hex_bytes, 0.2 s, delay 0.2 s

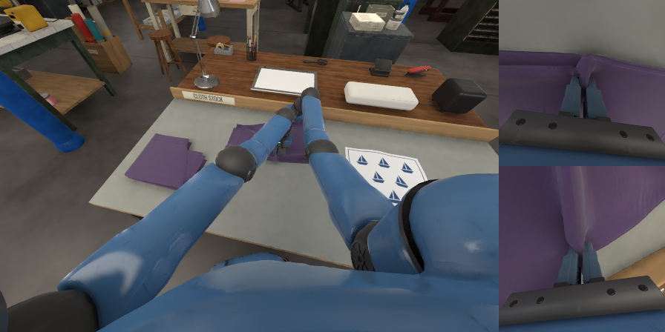R 184 621 709, -36 91 23, -89 -40 20, 10. L 135 628 519, 2 100 9, -98 0 22, 11. Base. Head -11 55. Camera 1468, 0 82 57, 100 0 0

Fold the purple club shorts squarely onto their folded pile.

7DB86D70A800800800EFA7E47FD6F9800800800EFB800800800800800
